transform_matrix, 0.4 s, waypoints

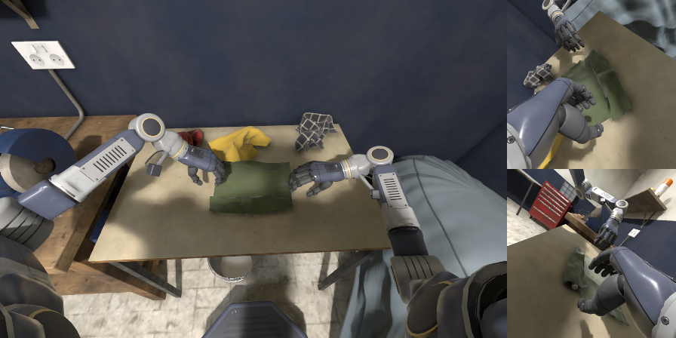R 466 -179 856, -1 54 -84, 0 84 54, 60, tips 15 10 124, 21 84 125, 4 85 126, -13 84 122, -28 87 109. L 499 118 883, 0 0 -100, -1 100 0, 38, tips 15 -20 124, 21 -73 125, 4 -73 126, -12 -74 122, -28 -76 109. Base. Head -3 50. Camera 111 -4 1402, 64 -3 -77, -5 -100 0
right matrix: -1.000 0.003 -0.008 0.466 -0.002 0.840 0.542 -0.179 0.008 0.542 -0.840 0.856; gripper: 0.060; thumb: 0.015 0.010 0.124; index: 0.021 0.084 0.125; middle: 0.004 0.085 0.126; ring: -0.013 0.084 0.122; little: -0.028 0.087 0.109
left matrix: -1.000 -0.005 0.002 0.499 -0.005 1.000 -0.004 0.118 -0.002 -0.004 -1.000 0.883; gripper: 0.038; thumb: 0.015 -0.020 0.124; index: 0.021 -0.073 0.125; middle: 0.004 -0.073 0.126; ring: -0.012 -0.074 0.122; little: -0.028 -0.076 0.109
base: 0.000 0.000 0.000
head: -0.054 0.872

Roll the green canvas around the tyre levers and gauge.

right matrix: -1.000 -0.004 -0.013 0.463 -0.011 0.752 0.659 -0.158 0.007 0.659 -0.752 0.844; thumb: 0.015 0.010 0.125; index: 0.021 0.084 0.126
left matrix: -1.000 -0.005 0.002 0.499 -0.005 1.000 -0.004 0.118 -0.002 -0.004 -1.000 0.882; middle: 0.004 -0.074 0.126
